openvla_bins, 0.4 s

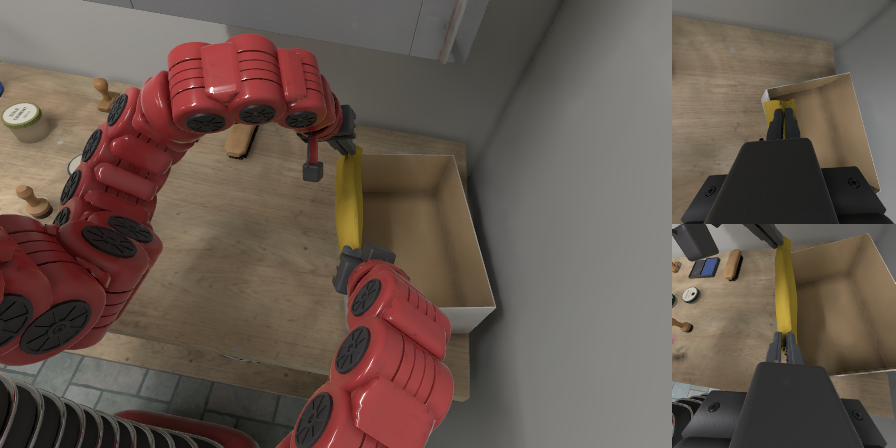R 25 45 596, -14 -19 97, 94 27 19, 6. L 20 -133 710, 29 13 95, 96 -3 -29, 3. Camera 1599, 7 -55 -83

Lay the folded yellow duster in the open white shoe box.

133 128 132 125 130 126 15 132 128 131 129 125 127 1
